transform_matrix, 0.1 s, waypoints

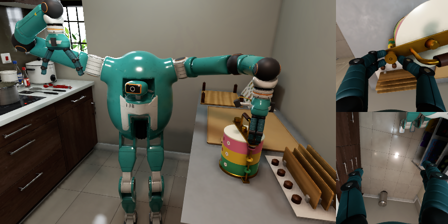R 288 -301 357, 0 0 -100, 0 100 0, 126, tips 0 -75 146, 12 74 147, -12 74 147. L 563 421 187, 0 1 -100, -89 45 0, 24, tips 0 21 145, 12 -20 146, -12 -20 146. Base. Camera 1173 67 519, -93 8 -36, 7 100 3
right matrix: -1.000 0.001 -0.002 0.288 0.001 1.000 -0.003 -0.301 0.002 -0.003 -1.000 0.357; gripper: 0.126; thumb: 0.000 -0.075 0.146; index: 0.012 0.074 0.147; middle: -0.012 0.074 0.147
left matrix: -0.451 -0.893 0.001 0.563 -0.893 0.450 0.011 0.421 -0.010 0.004 -1.000 0.187; gripper: 0.024; thumb: 0.000 0.021 0.145; index: 0.012 -0.020 0.146; middle: -0.012 -0.020 0.146
base: 0.000 0.000 0.000

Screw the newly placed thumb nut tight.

right matrix: -1.000 0.000 0.002 0.288 0.000 1.000 0.003 -0.301 -0.002 0.003 -1.000 0.357
left matrix: -0.452 -0.892 0.003 0.563 -0.892 0.452 0.013 0.421 -0.013 0.003 -1.000 0.187; gripper: 0.006; thumb: 0.000 0.016 0.144; index: 0.012 -0.017 0.146; middle: -0.012 -0.016 0.146
